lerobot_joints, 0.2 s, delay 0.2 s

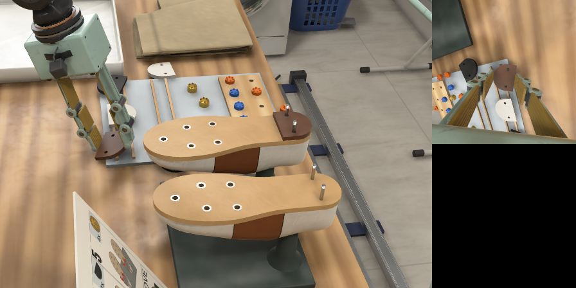R joints 20 48 80 -2 71 -86, 783 -280 901, -31 9 -95, 87 -38 -32, 56. Torso joints 45. Base. Camera 818 810 1737, -17 -77 -62, -98 18 5
{"j1.pos": 19.8, "j2.pos": 47.9, "j3.pos": 80.0, "j4.pos": -1.5, "j5.pos": 70.8, "j6.pos": -85.9, "grip.pos": 32, "t1.pos": 44.6, "forward.pos": 0.0, "left.pos": 0.0, "turn_left.pos": 0.0}

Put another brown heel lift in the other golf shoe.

{"j1.pos": 19.7, "j2.pos": 46.5, "j3.pos": 79.9, "j4.pos": -1.5, "j5.pos": 72.2, "j6.pos": -85.8, "grip.pos": 26, "t1.pos": 44.7, "forward.pos": 0.0, "left.pos": 0.1, "turn_left.pos": 0.0}
